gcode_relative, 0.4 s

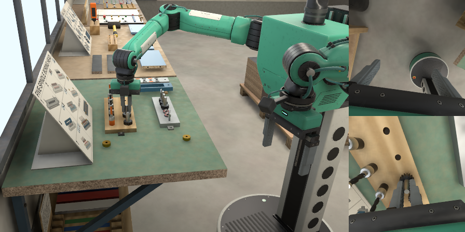R 643 -305 56, -1 0 -100, -90 43 1, 13. L 509 430 257, 0 0 -100, 0 -100 0, 110. Base. Camera 1015 911 675, -39 -80 -46, -91 42 4

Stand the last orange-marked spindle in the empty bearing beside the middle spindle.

T1 G91 G1 X-37.2 Y3.5 Z32.6 A0.1 B-0.2 C2.3 S0.0
T2 G91 G1 X0.3 Y0.0 Z-0.2
